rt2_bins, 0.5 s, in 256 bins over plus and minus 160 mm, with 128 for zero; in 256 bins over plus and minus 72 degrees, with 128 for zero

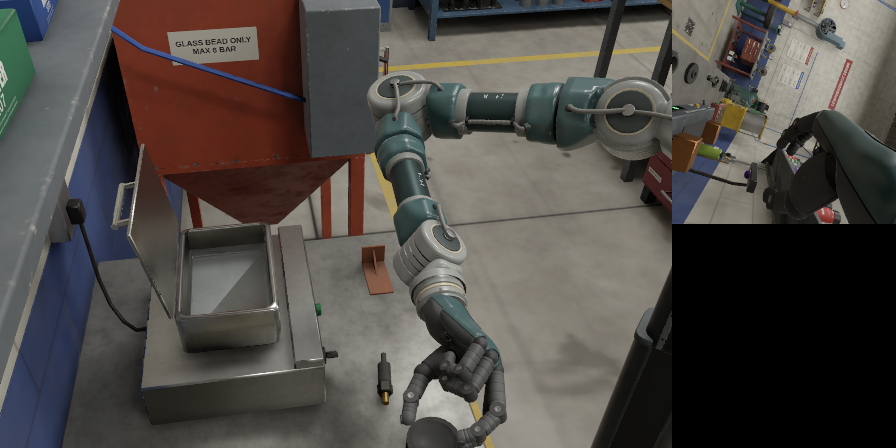R 556 -180 376, 97 7 -21, -4 98 17, 48, tips 15 15 124, 24 78 125, 6 78 125, -10 40 66, -21 39 59. Camera 935 -21 959, -62 -47 -62, -60 80 -1

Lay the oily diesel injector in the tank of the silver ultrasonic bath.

0 115 108 94 164 142 104 129 128 128 128 128 128 128 128 128 128 128 128 128 128 128 128
